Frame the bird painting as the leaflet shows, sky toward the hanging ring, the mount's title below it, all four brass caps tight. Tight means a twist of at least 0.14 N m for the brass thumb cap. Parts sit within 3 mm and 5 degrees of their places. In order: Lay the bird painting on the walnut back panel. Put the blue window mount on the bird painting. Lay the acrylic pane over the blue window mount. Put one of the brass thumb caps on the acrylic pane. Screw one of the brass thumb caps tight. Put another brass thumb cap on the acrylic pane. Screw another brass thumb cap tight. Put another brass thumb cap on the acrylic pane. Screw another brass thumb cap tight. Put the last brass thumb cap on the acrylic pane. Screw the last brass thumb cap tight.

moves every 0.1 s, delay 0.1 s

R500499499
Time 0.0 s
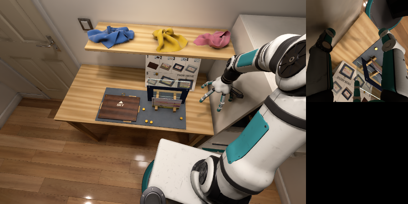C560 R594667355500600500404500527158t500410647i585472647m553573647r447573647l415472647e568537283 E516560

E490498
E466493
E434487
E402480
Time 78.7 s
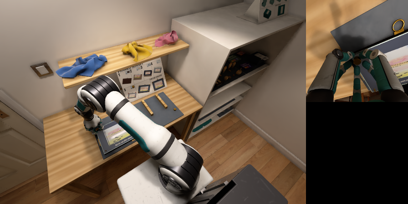C550 R401717365501600500567500426028t500478647i521493647m512517647r487518647l479493647e461582325 E468550

R501499500500503501500t500505500i495502500m497496500r503496500l505501500
R501499500500508501500t500505500i495501500m497495500r503496500l505501500
R502499499500517500500t500505500i495501500m497495500r503496500l505502500
R501499499500532500500t500501500i495502500m500500499r503495500l505502500
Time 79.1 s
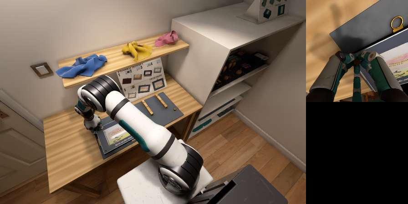C550 R401717365500600500556500417018t500483647i516494647m510513648r490514647l483495647e461581325 E468550

R501500499500545500500t500503498i497502498m497497497r502497498l504501498
R501500500500551500500t500507496i492503495m493493495r504493495l508502495
R501500500500552500500t500510495i488505492m490489493r507490492l512503492
R501499499500551500500m490489493r507489493
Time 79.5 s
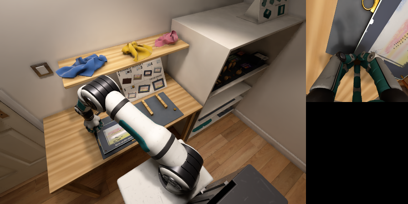C550 R401717365500600500485500401016t500484647i515495647m510513647r491514647l485495647e461582325 E468550

R501499499500551500500t500509495
R501499500500552500500
R501499500500552500500
R501499500500552500500
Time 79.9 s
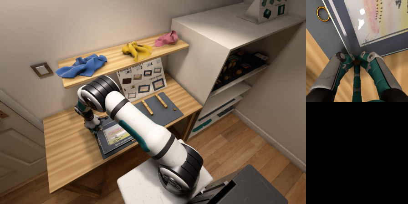C550 R401717365500600500419500441016t500484647i515495646m510512647r491513646l485495646e461582325 E468550

R501499500500552500500
R501499500500551500500
R501499500500551500500
R501499500500552500500
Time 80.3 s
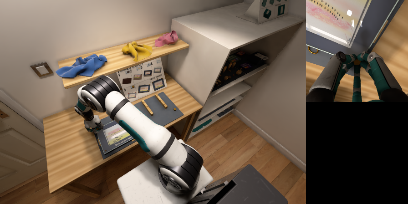C550 R401717365500600500401500516016t500484647i515495646m510512647r491513646l485495646e461582325 E468550

R501499500500552500500
R501499500500552500500
R501499500500551500500
R501499500501551500500
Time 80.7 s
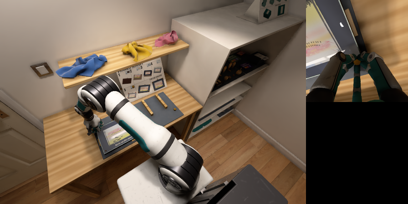C550 R401717365500600499442501581016t500484647i515495646m510512647r491513646l485495646e461582325 E468550

R501499500501552500500
R501499500500552501500
R502499500500552501500
R502499500500551500500
